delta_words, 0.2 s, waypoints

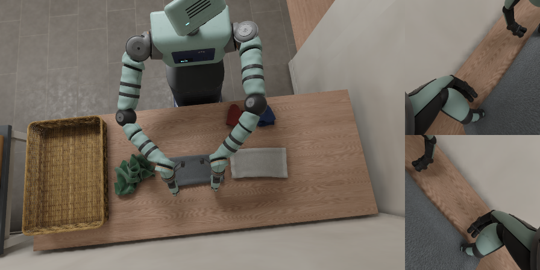R -149 1153 -38, -1 100 1, 18 1 -98, 23, tips 13 21 105, 18 57 105, 3 58 105. L 44 1153 -15, 0 100 0, 3 0 100, 26, tips 13 -20 104, 18 -59 105, 4 -59 105. Base. Camera 1186, -1 98 20, 100 1 0

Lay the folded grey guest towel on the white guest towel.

R up 7 near 1 tipnear 4 tipright 1 open 5t500499500i500501500m500501500 L up 7 tipnear 4 open 5t500502500i500498500m500498500 B500500499
